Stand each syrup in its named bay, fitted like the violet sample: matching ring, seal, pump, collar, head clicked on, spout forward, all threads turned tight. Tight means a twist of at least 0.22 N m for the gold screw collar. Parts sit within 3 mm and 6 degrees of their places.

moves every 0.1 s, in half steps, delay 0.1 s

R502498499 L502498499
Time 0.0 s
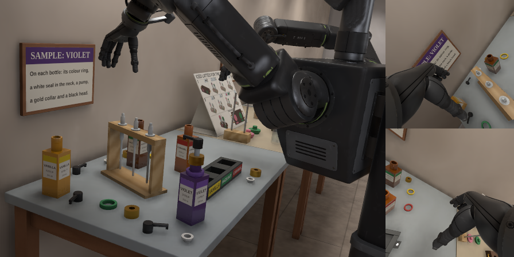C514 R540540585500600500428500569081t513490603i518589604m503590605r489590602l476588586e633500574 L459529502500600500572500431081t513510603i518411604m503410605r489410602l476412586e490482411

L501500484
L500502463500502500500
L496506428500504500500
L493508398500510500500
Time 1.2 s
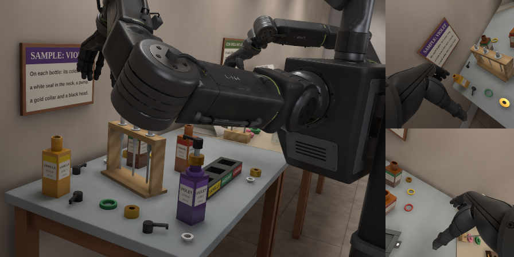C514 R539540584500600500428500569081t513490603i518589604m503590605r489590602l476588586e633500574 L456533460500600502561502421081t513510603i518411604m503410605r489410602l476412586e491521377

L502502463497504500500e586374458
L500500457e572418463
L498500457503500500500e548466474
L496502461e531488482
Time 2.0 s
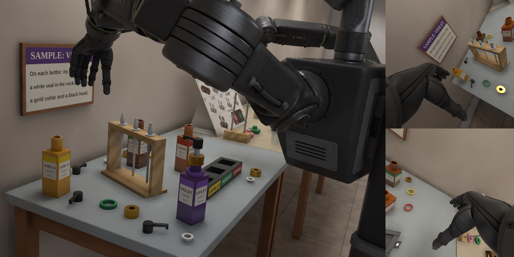C514 R539541585500600500428500569081t513490603i518589604m503590605r489590602l476588586e633500574 L455535447500600501556501417081t513510603i518411604m503410605r489410602l476412586e508506367

L501502462
hold
hold
hold
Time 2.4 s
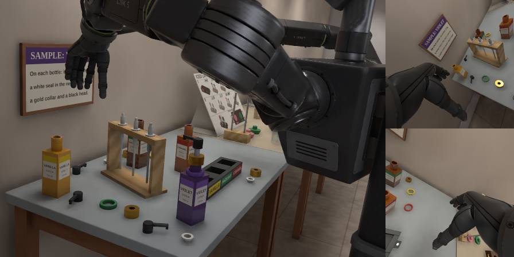C514 R540540585500600500428500569081t513490603i518589604m503590605r489590602l476588586e633500574 L455535441500600501556501417081t513510603i518411604m503410605r489410602l476412586e513506364

hold
hold
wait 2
L504496499
hold
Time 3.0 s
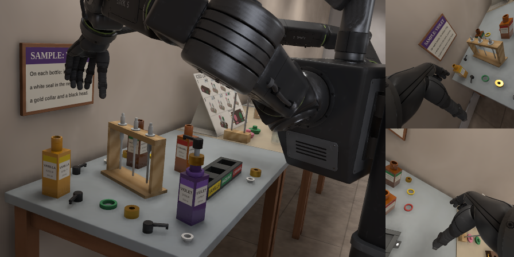C514 R540540585500600500428500569081t513490603i518589604m503590605r489590602l476588586e633500574 L455535441500600501556500417081t513510603i518411604m503410605r489410602l476412586e513506364

hold
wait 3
L503500498e497506500
L502502493e490524497
L503502490502500499500e484550492
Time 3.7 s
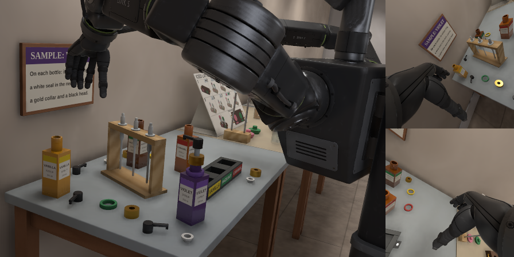C514 R540540585500600500428500569081t513490603i518589604m503590605r489590602l476588586e633500574 L455535441500600501556500417081t513510603i518411604m503410605r489410602l476412586e513506364

L502504493e472568496
L502502499e464574502
L501498504497500500500e458564511
L502494509e460546517
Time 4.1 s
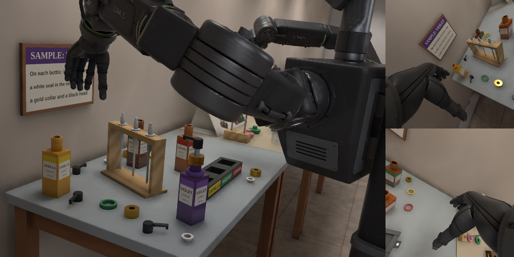C514 R540540585500600500428500569081t513490603i518589604m503590605r489590602l476588586e633500574 L455536440501600502556501417081t513510603i518411604m503410605r489410602l476412586e510515363

L502494509e472528513
L502496506498502501500e485518506
hold
hold
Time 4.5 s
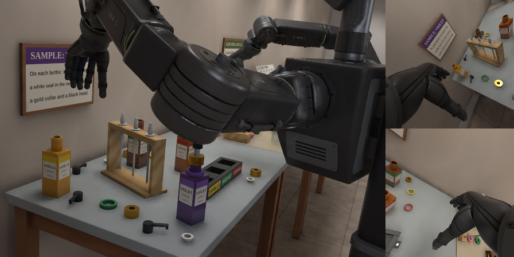C514 R539540585500600500428500569081t513490603i518589604m503590605r489590602l476588586e633500574 L455535441501600500556500417081t513510603i518411604m503410605r489410602l476412586e505521365

hold
hold
R502500499
R498500491495500504500
R490502480486500508500
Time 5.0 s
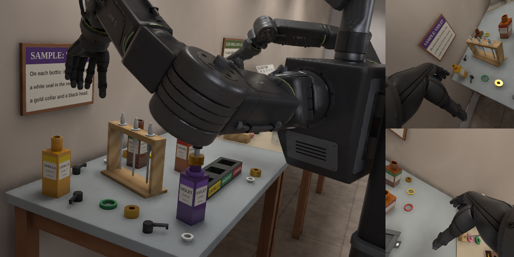C514 R539540585500600500428500569081t513490603i518589604m503590605r489590602l476588586e633500574 L455535441500600500555500417081t513510603i518411604m503410605r489410602l476412586e505522365

R480504460475502514500e494502502
R468504441460504520500e491500502
R456500418444506525500e487500502
R447492400426510531500e485502504
